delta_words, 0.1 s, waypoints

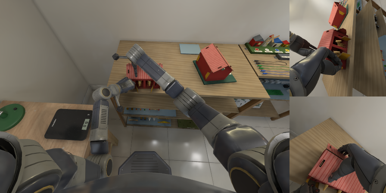R -53 533 547, 0 100 5, 1 -5 100, 96, tips 15 -10 124, 21 101 125, 4 102 125, -12 100 122, -28 96 106. L -95 603 442, 0 85 53, -85 28 -44, 0, tips 14 -41 124, 23 -48 124, 6 -55 125, -9 -40 58, -21 -40 52. Base. Head 0 58. Camera 1509, 0 85 53, 100 0 0

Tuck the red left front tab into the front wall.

R right 1 down 11 near 2 tipnear 1 close 15t500511502i500494501m500497500r500500500l500501500 L right 2 away 1 ccw 4 tipright 3 open 1t505476488i498506497m499514492r500500500l500500500 B500500500 E500500
